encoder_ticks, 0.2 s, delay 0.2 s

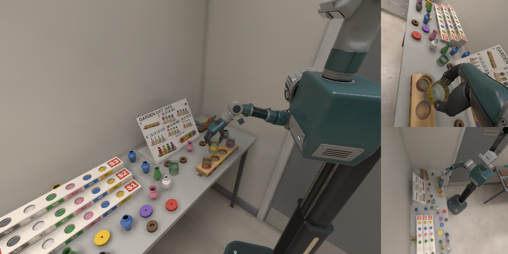R joints -26 36 19 124 55 -66 -23, 359 -284 174, 0 2 -100, 88 48 1, 47, tips 16 15 125, 24 78 125, 5 77 125, -10 43 56, -22 42 51. Torso joints 913. Base. Camera 349 553 780, 15 -84 -53, -98 -19 3
1748,2459,2259,3459,2679,1292,1786,47,16,15,125,24,78,125,5,77,125,-10,43,56,-22,42,51,913,0,0,2048

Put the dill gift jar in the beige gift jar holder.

1700,2417,2269,3368,2679,1381,1699,32,19,61,107,21,52,118,6,54,117,-10,43,56,-22,42,51,912,0,0,2048
